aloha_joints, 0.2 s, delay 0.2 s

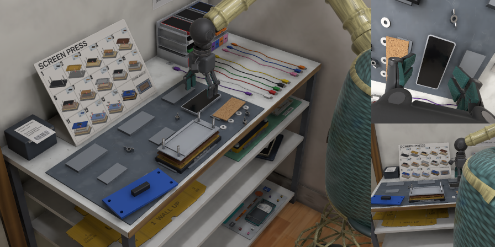R joints 129 37 48 112 -66 -66 -18, 682 -151 75, 0 1 -100, 97 -24 0, 85. Torso joints 492. Base. Camera 81 1346 1107, 33 -74 -59, -91 -40 0
[2.244, 0.645, 0.843, 1.957, -1.149, -1.145, -0.307, 0.76, 0.492, 0.000, 0.000, 0.000]

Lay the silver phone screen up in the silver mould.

[2.244, 0.653, 0.832, 1.958, -1.159, -1.142, -0.313, 0.76, 0.491, 0.000, 0.000, 0.000]
